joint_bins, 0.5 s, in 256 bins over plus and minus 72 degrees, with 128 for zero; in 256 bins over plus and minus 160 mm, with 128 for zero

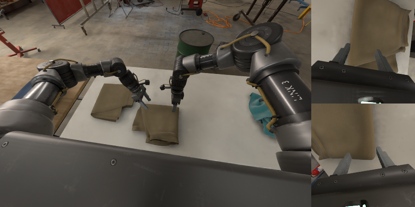R joints 96 0 -128 86 -54 21 -97, 481 -59 69, -20 -1 -98, 98 6 -20, 68. L joints 72 34 -91 94 -59 12 -122, 476 113 72, -20 -53 -82, -98 6 20, 67. Torso joints 796. Base. Head 8 58. Camera 118 9 658, 53 7 -85, 14 -99 0

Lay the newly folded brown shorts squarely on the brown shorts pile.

123 127 128 120 127 128 123 157 126 125 126 120 130 129 123 155 128 128 128 128 128 128
